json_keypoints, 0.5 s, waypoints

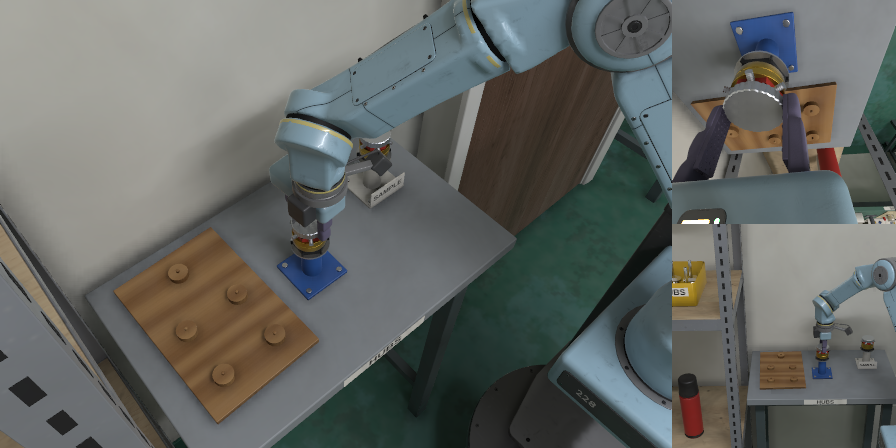R 343 -430 131, 0 0 -100, -6 100 0, 49. Camera 650 -51 805, -39 -45 -80, -75 66 0
{"arm": {"points": [342.8, -430.0, 251.2, 344.8, -464.8, 131.3, 340.4, -396.2, 131.0]}}

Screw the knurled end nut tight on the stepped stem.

{"arm": {"points": [365.5, -442.9, 251.2, 339.7, -458.2, 131.3, 391.1, -427.9, 131.2]}}
